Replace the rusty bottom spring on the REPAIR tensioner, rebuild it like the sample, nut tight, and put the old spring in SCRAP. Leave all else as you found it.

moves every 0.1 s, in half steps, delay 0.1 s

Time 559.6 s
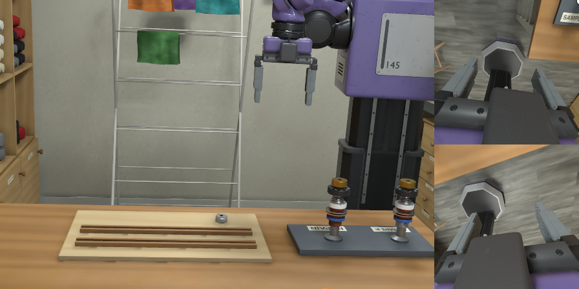C514 R535555553500600500400500504094e578450604 L627561527500600500400500504094e673459579

hold
B500500498
B500500493
B500500485
B500500477
R497500501 L497500501 B500500470
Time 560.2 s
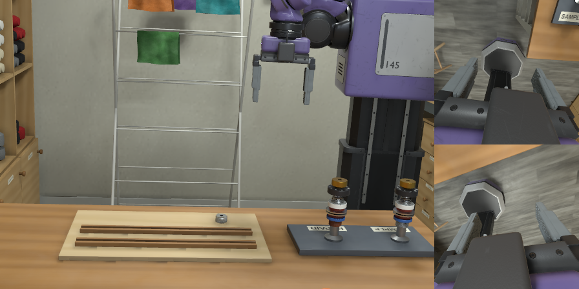C514 R534555554500600500400500506094e578450605 L625561527500600500400500506094e672459578

B500500463
R499500502 B500500456
R499500502 B500500450
B500500444
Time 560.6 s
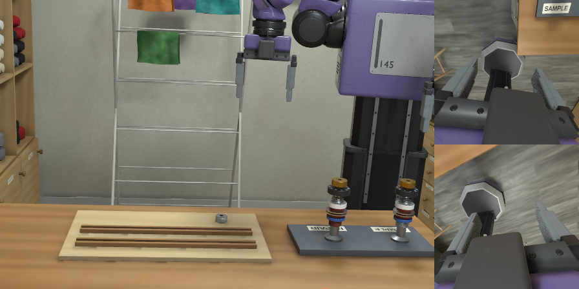C514 R525555564500600500401500516094e574450610 L613561528500600500401500516094e665459573

B500500438
R499500502 L497500501 B500500433
B500500429
B500500425
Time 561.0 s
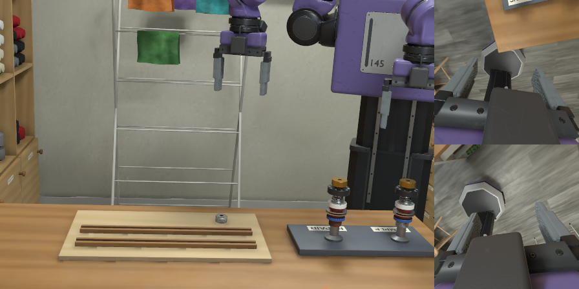C514 R515555580500600500405500531094e570450620 L596561531500600500405500531094e653459567

B500500421
B500500418
B500500416
B500500414
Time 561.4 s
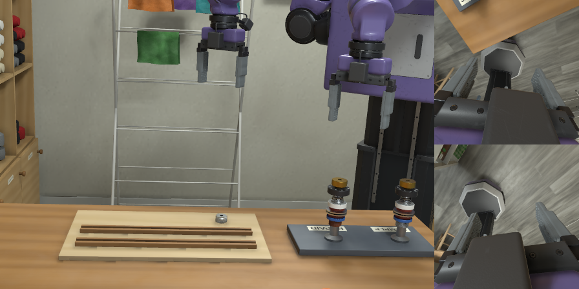C514 R503555610500600500416500554094e567450632 L569561541500600500416500554094e635459562

B500500413
B500500413
B500500413
B500500414
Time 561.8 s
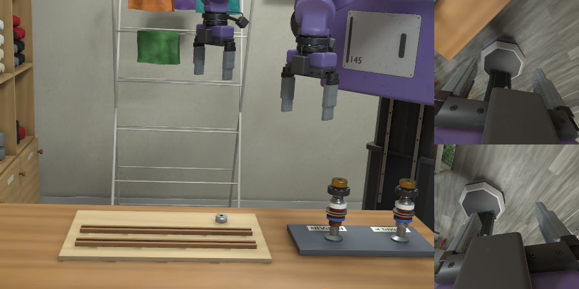C514 R500555641500600500432500573094e567450647 L546561558500600500432500573094e615459562

B500500416
B500500419
B500500421
B500500425
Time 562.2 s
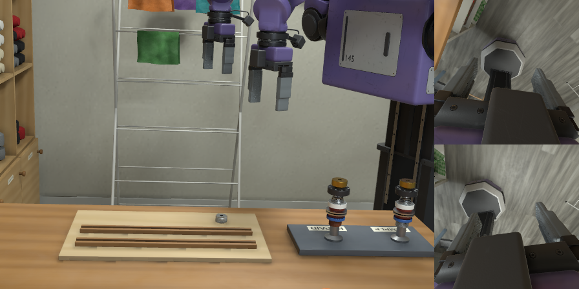C514 R504555671500600500452500588094e570450661 L529561580500600500452500588094e597459566

B500500429
B500500434
B500500439
B500500445
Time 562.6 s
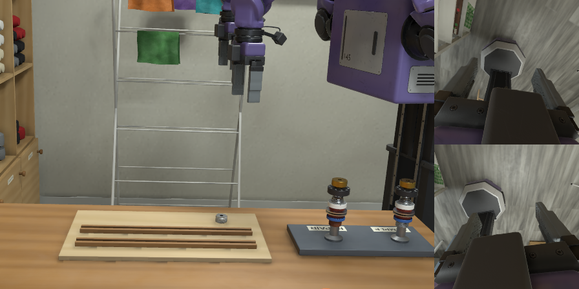C514 R512555693500600500469500595094e576450672 L519561599500600500469500595094e582459574

B500500451
B500500458
L501498498 B500500464
B500500471
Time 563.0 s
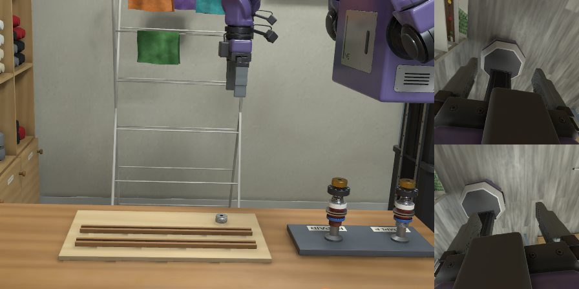C514 R523555712500600500486500599094e581450678 L514561617500600500486500599094e573459581

R499500497 B500500478
L501500498 B500500487
B500500494
R499498497 L500500496 B504500499
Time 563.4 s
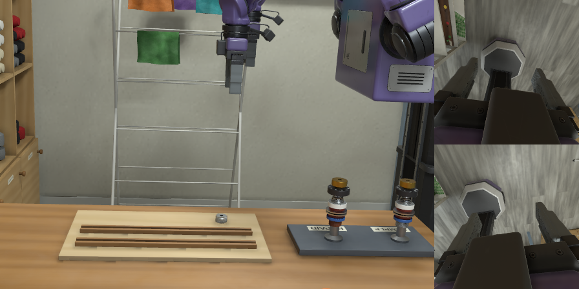C514 R528555718500600500493500600094e584450681 L513561625500600500493500600094e569459584

L499500497 B513500500
B524500500
B535500500
B545500500
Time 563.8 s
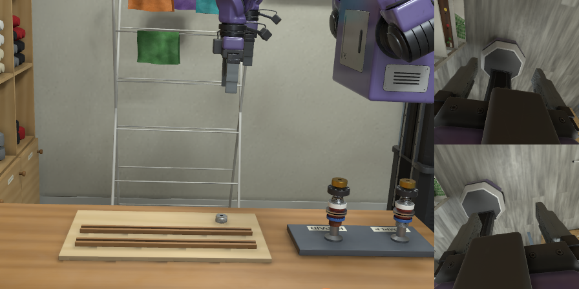C514 R524554718500600500493500600094e579450681 L509560624499600500493500600094e564459584

B554500500
B560500500
B565500500
B568500500
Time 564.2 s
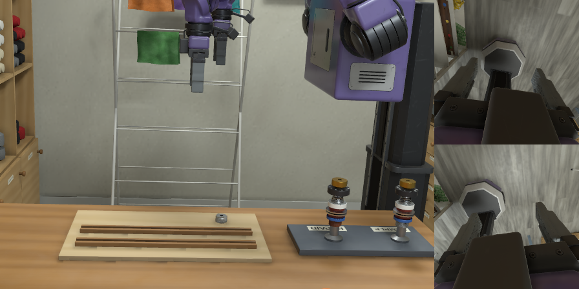C514 R505555717500600500493500600094e558450679 L489561623500600500493500600094e542459582

B569500500
B568500500
B566500500
B562500500
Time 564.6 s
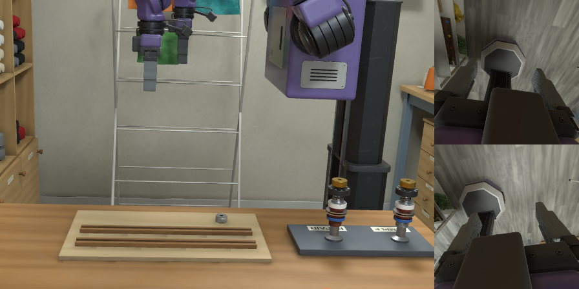C514 R473555714500600500493500600094e529450677 L457561621500600500493500600094e513459580

B556500500
B548500499
B539500499
B528500500
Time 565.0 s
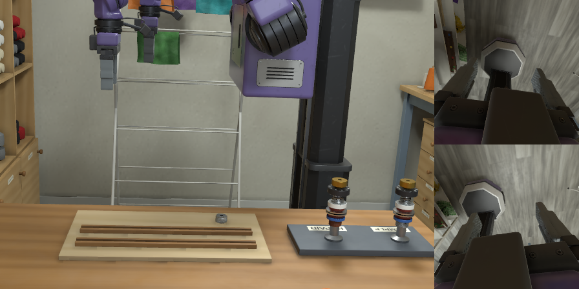C514 R448555713500600500493500600094e505450676 L433561619500600500493500600094e489459579

R506498501 B517500500
B507500501
B501500507
B499500518
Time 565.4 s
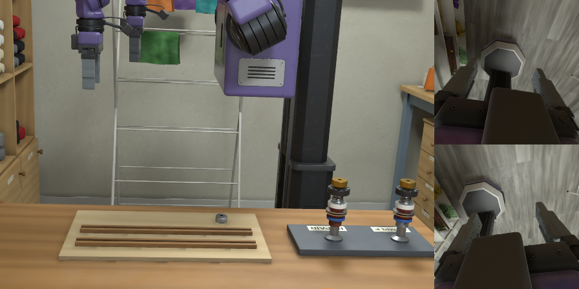C514 R440555712500600500493500600094e496450675 L424561619500600500493500600094e481459578

B500500531
R497500496 L500502496 B500500543
L498502495 B500500553
R498500495 B500500561
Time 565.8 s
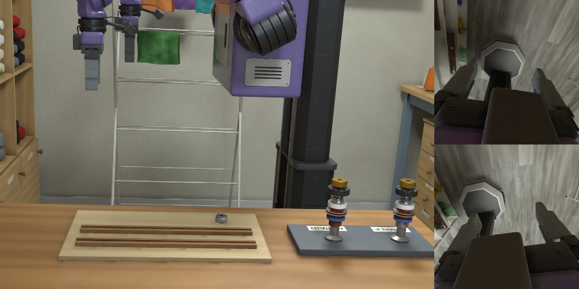C514 R435555705500600500485500599094e494450672 L427561610500600500485500599094e486459574

B500500568
B500500574
L501500498 B500500579
B500500580
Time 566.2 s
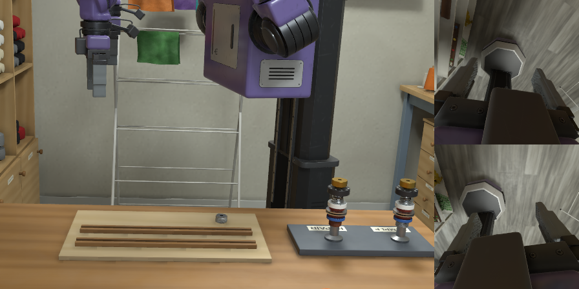C514 R424555686500600500469500595094e487450663 L432561592500600500469500595094e498459565

B500500580
B500500578
B500500574
B500500567
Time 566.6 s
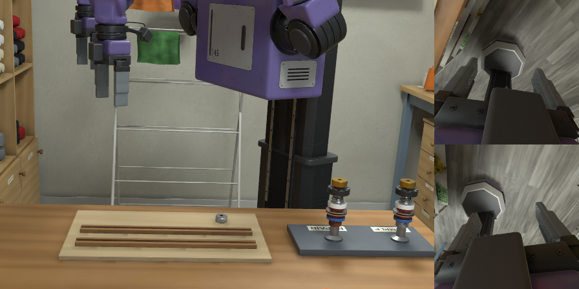C514 R414555655500600500445500584094e481450650 L446561566500600500445500584094e515459558

B500500560
B500500551
R499500502 L499500502 B500500540
B500500528
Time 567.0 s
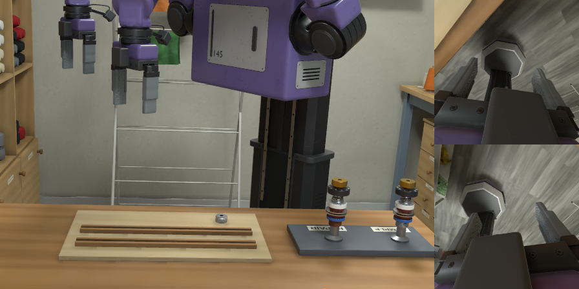C514 R412555633500600500431500573094e479450640 L460561551500600500431500573094e529459556

B500500517
R498500504 L496500503
hold
hold
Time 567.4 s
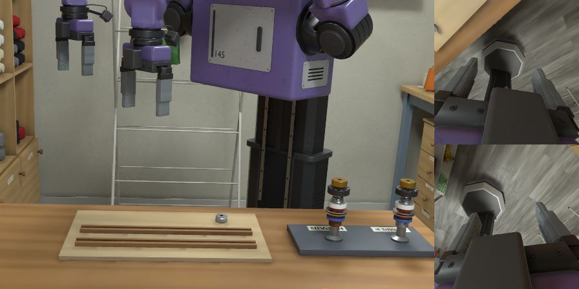C514 R413555626500600500427500568094e479450637 L465561547500600500427500568094e534459555

hold
hold
L526500483500544500460
L553498467500586500460
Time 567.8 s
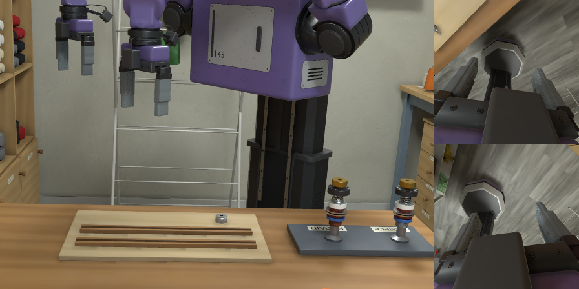C514 R412555626500600500427500569094e479450637 L465561547500600500427500569094e533459555

L585498447500616500462
L603498436500622500500e610508404
L613498429500624500500e626520402
L616498428500624500500e637534407
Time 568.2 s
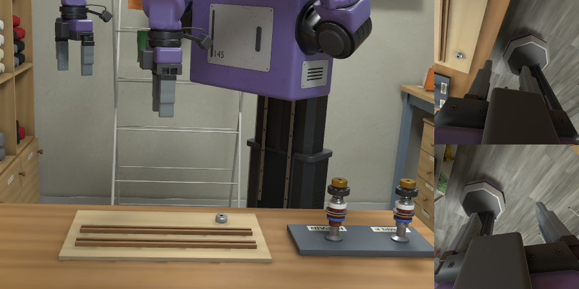C514 R412555626500600500427500569094e479450637 L477561539500600500480500598048e547459543

L616498428498624499500e644548420
L616496428499624497500e649562433
L617496429499624497500e651576447
L618498428499622497500e651590461
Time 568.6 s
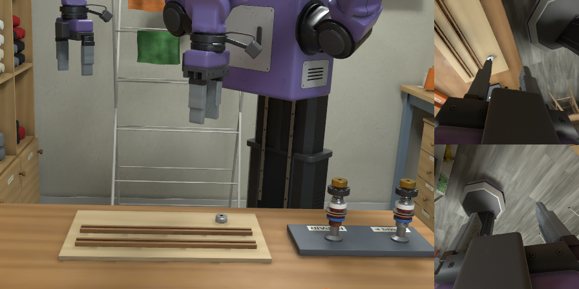C514 R412555626500600500427500569094e479450637 L498561526499600500555500584048e573467527

L618498428498622499500e649606475
L616498428498622499500e642622490
L612498431499620497500e632640502
L609498434499618497500e607674508
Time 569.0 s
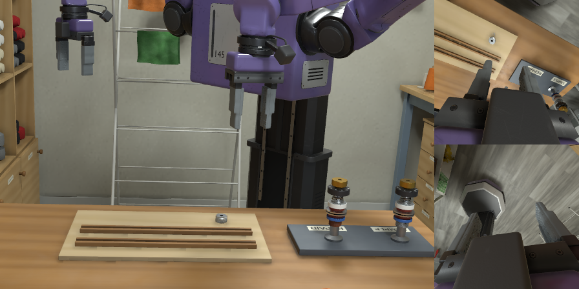C514 R413555626500600500427500569094e479450637 L519560513499600501598501522048e601485522

L607498433499618497500e583708517
L610500430498620499500e558694532
L608516430496622498500e542646546
L609534432497620496500e539590554
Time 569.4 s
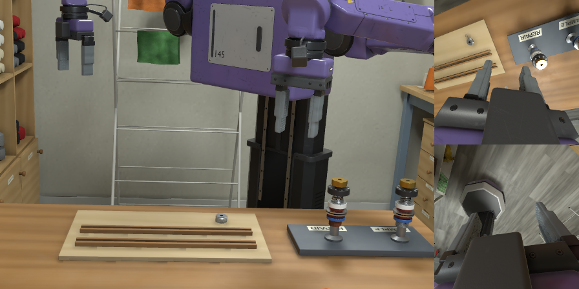C514 R413555626500600500427500569094e479450637 L538559501498600501586502449048e618521525

L583548451497588496500e531558548
L550560473500546496500
L521548488499514497500
hold
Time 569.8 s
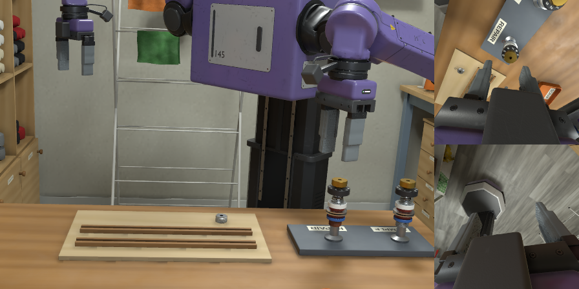C514 R413555626500600500427500569094e479450637 L553567492499600500545501411048e623535533

L501508498
hold
hold
L500516500500500500490
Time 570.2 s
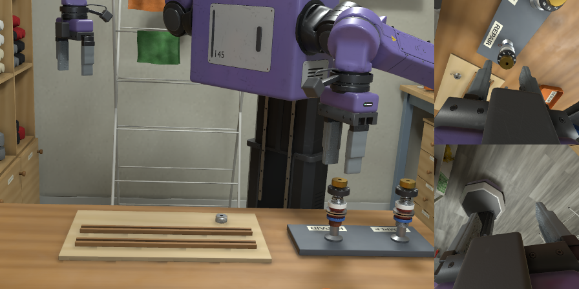C514 R412555626500600500427500569094e479450637 L554571491500600500544500410048e624536534

L500534500
L502544501
L502538501
L500524500
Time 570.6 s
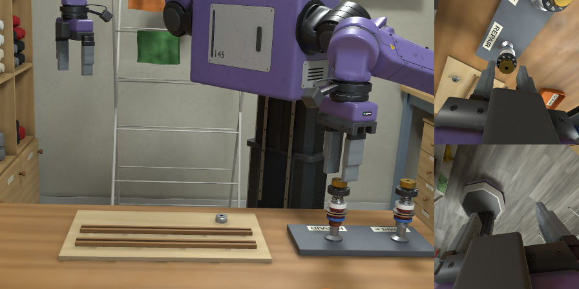C514 R413555626500600500427500569094e479450637 L554576492500600500544500410038e624538535

hold
hold
hold
L500500500500500500462
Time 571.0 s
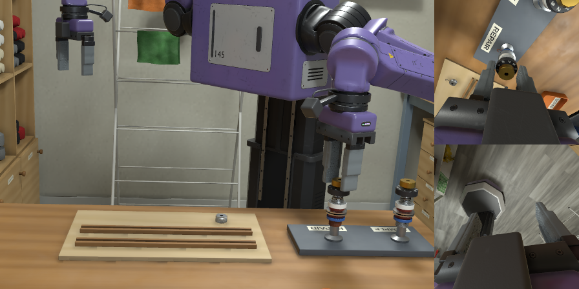C514 R413555626500600500427500569094e479450637 L554579491500600500544500410038e624540536

hold
hold
hold
L500500500500492500500
L500500500500452500500
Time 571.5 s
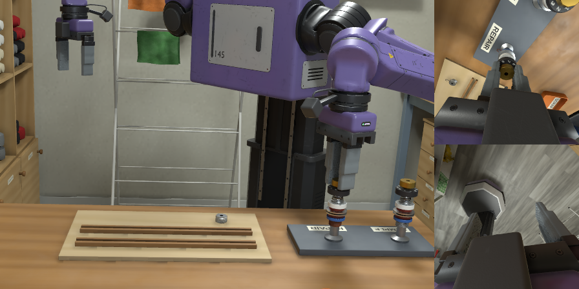C514 R413555626500600500427500569094e479450637 L554579491500600500544500410024e624540536

L500500500500408500500e504484497
L500500500500376500500
L500500500500368500500
L500500500500366500500
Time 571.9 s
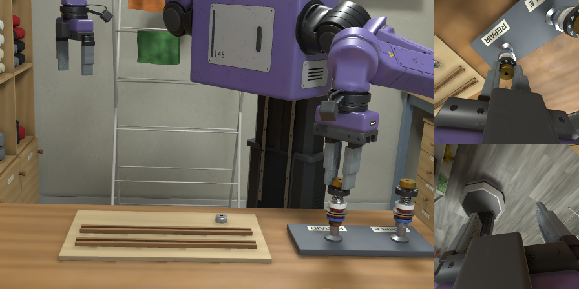C514 R413555626500600500427500569094e479450637 L554579491500600500573500431024e624537536

L500500500500366500500e504482497
L500500500500364500500
L500500500500364500500
L500500500500366500500
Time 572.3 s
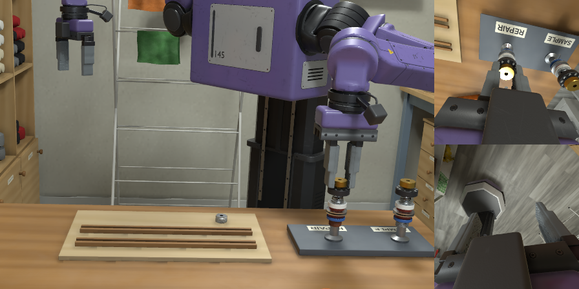C514 R413555626500600500427500569094e479450637 L554579491500600500598500519024e625533535

L500500500500366500500
L500500500500366500500
L500500500500364500500
L500500500500364500500
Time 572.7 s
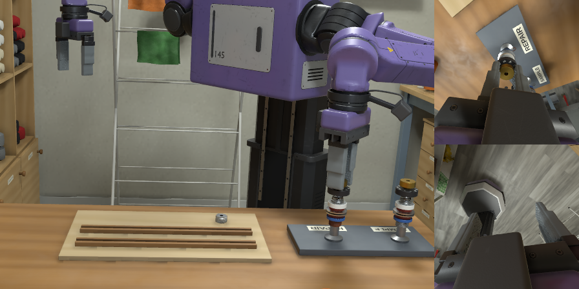C514 R413555626500600500427500569094e479450637 L554579491500600500551500586024e626530535

L500500500500366500500e502496501
L500500500500366500500
L500500500500366500500
L500500500500364500500
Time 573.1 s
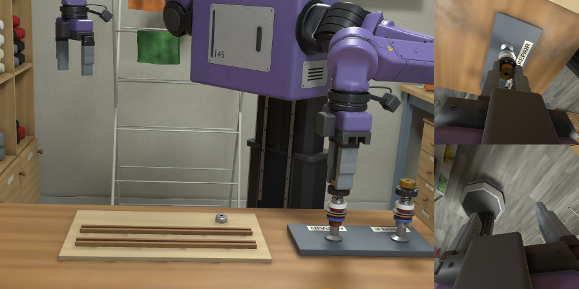C514 R412555626500600500427500569094e479450637 L554579491500600500470500595024e626529535

L500500500500364500500
L500500500500364500500
L500500500500366500500
L500500500500366500500
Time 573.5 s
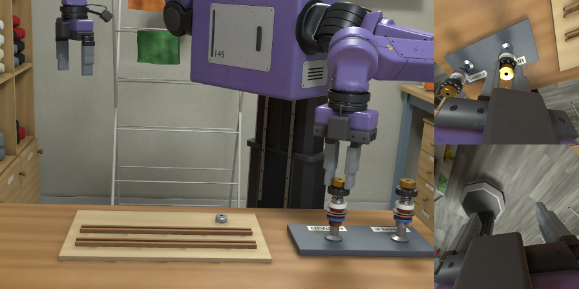C514 R413555626500600500427500569094e479450637 L554578491500600500408500540024e626527534

L500500500500366500500
L500500500500364500500
L500500500500364500500
L500500500498366499500
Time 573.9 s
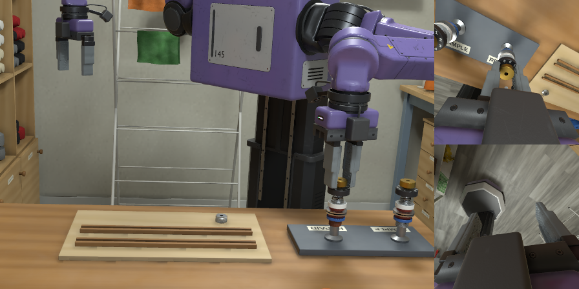C514 R413555626500600500427500569094e479450637 L554578491500600500409500458024e626525534

L500500500498374499500
L500500500500412500500
L500500500500456500500
hold
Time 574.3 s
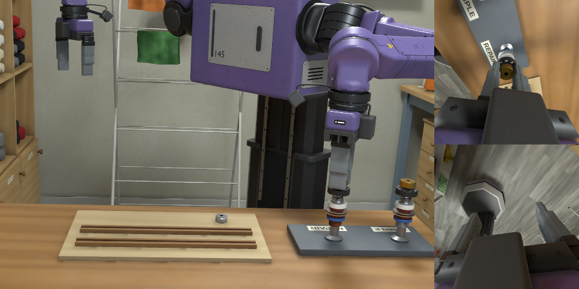C514 R413555626500600500427500569094e479450637 L554578491500600500463500407024e626524534

hold
hold
L500500500500504500512
L500500500500516500500
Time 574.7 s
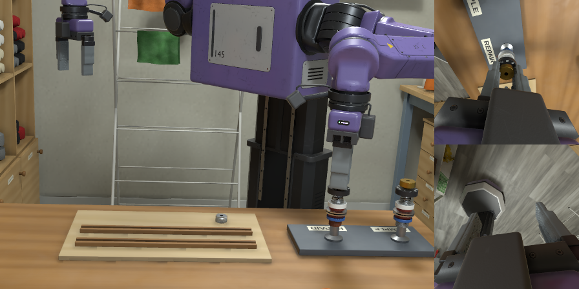C514 R413555626500600500427500569094e479450637 L554578491500600500468500405024e626524534

L500500500500554500500
L500500500500596500500
L500498500500624500500e501514503
L500498500500632500500
